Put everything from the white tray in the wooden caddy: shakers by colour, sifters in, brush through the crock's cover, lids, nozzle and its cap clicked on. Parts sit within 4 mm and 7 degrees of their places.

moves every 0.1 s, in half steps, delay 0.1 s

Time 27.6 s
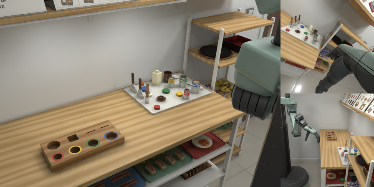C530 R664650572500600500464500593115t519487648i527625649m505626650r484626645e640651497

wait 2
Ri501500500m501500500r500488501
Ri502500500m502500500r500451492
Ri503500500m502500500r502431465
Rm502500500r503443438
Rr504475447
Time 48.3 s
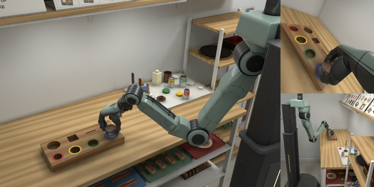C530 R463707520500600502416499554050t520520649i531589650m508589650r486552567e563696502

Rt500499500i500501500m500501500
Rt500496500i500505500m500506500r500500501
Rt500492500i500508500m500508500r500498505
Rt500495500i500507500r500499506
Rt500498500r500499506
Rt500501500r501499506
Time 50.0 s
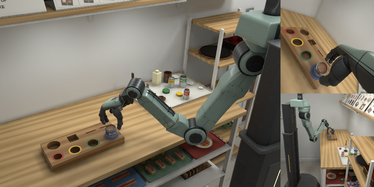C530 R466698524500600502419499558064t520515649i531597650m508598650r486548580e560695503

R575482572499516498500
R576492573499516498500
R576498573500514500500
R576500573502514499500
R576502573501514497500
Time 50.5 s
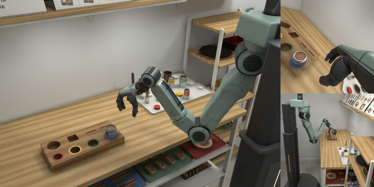C530 R486693543499600502428498569064t520515649i531597650m508598650r486548580e569698509

R576502573499514498500
R577500575500514500500
R576500573502514499500
R576500573501514497500
R576502573501514497500
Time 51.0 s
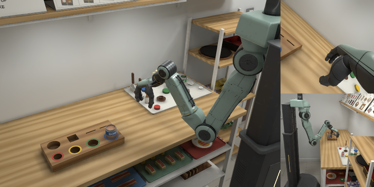C530 R507693564499600501438498578064t520515649i531597650m508598650r486548580e579701514

R576500573502514499500
R575500572500514500500
R576500573500514500500
R576500573502514499500
R573500573501514497500
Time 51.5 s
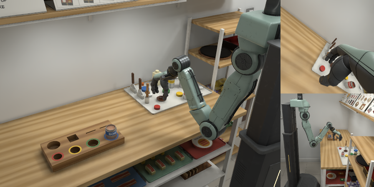C530 R528693584499600501449499586064t520515649i531597650m508598650r486548580e586701519

R574500574501514497500
R576500573502514499500
R575500572502514499500
R575502572502514499500
R576502573500514500500
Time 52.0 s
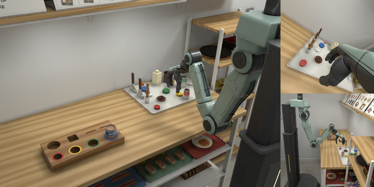C530 R549693605500600500460500592064t520515649i531597650m508598650r486548580e590700527

R572504571500514500500
R569506569502514499500
R556516555502512499500
R538528536502510499500
R519534517
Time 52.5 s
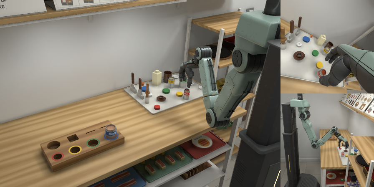C530 R568695624499600500472500596064t520515649i531597650m508598650r486548580e595698536

R505530504502504499500
R500522500502502499500
R499514498
hold
hold
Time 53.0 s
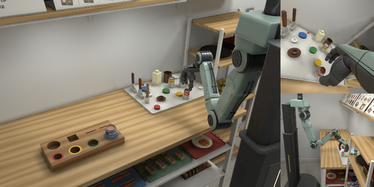C530 R571702626500600500475500597064t520515649i531597650m508598650r486548580e597699532

R498500501
hold
hold
hold
R500514500t500504500i500496500m500496500
R500530500t500505500i500495500m500495500
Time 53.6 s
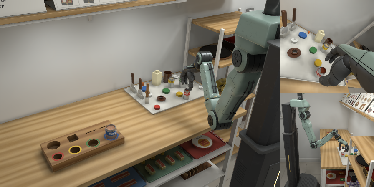C530 R571703626500600500475499597064t520515649i531597650m508598650r486548580e597699532

R500540500t500505500i500495500m500494500
R502540499t500502500i500498500m500498500
R502534499t500511498i499494499m500494498r500501498
R500522500t500502500i500499500m500499500r501500500
R500512500
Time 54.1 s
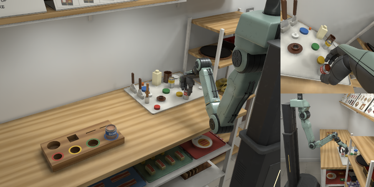C530 R571713626500600500475500597045t520525648i530589650m508589649r486549579e598701527

Rr500500501
Rt500498500m500501500
hold
Rt500502500i500498500m500498500
Rt500505500i500495500m500495500
Rt500505500i500495500m500495500
Rt500505500i500495500m500495500
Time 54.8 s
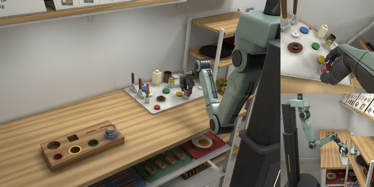C530 R571714626500600500475500597046t520524649i531589650m508589650r487549580e598701526

Rt500504500i500495500m500495500
Rt500504500i500494500m500495500
Rt500504500i500494500m500495500
Rt500504500i500494500m500495500
Rt499500500i500499500m500499500
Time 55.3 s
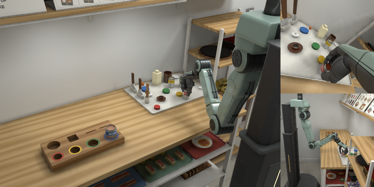C530 R571714626500600500475500597031t520530649i531580650m508581650r487549580e598701526

Rt500508498i499497498m500497498r500500499
Rt501515496i499494498m500494497r500500496
Rt502520495i499491498m500491497
R499496498i499491498r500500496
R495480496500498500500i499490497m499490497r500500497
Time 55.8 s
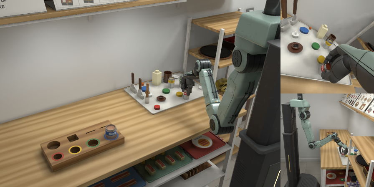C530 R571714626500600500475500597028t520532648i531578650m508580650r487549576e598701526

R488466491500496500500r500500497
R465464476500492500500r500501497
R441472459500486500500
R426480446500484500500t502519495m500492497r500501497
R420484440500484500500
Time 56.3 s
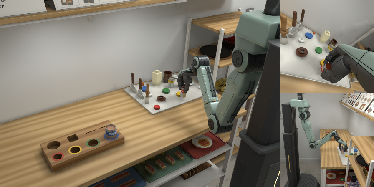C530 R563706621500600501469499595027t520531649i531578650m508579650r487550572e596701527

R418488440500484500500r500501497
R416492441498486501500
R415494439498486501500
R417492438498484501500
R417492438498484501500
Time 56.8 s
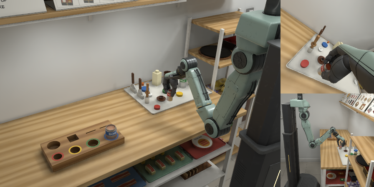C530 R540703604500600501455499590027t520532648i531578650m508579650r487551568e591701521

R416492441498484501500
R416492441498484501500
R416492441498484501500
R418492440499484503500
R417492438499486503500
